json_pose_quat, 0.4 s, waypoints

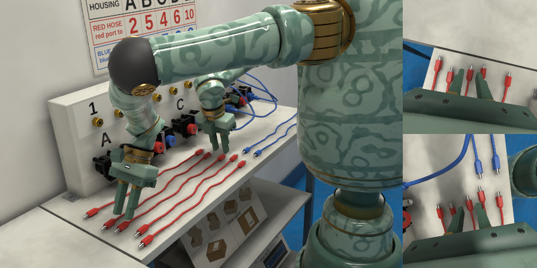R 405 47 45, 0 -21 -98, -100 0 0, 27. L 405 447 47, 0 49 -87, 100 0 0, 27. Base. Camera -214 914 554, 57 -72 -40, -80 -60 -6
{"right": {"position": [0.405, 0.047, 0.045], "rotation": [0.072, 0.703, -0.703, 0.076], "gripper": 0.027}, "left": {"position": [0.405, 0.447, 0.047], "rotation": [0.178, -0.683, -0.685, -0.180], "gripper": 0.027}, "base": [0.000, 0.000, 0.000]}

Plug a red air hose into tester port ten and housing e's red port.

{"right": {"position": [0.408, 0.045, 0.012]}, "left": {"position": [0.407, 0.447, 0.013], "rotation": [0.180, -0.684, -0.683, -0.182]}}
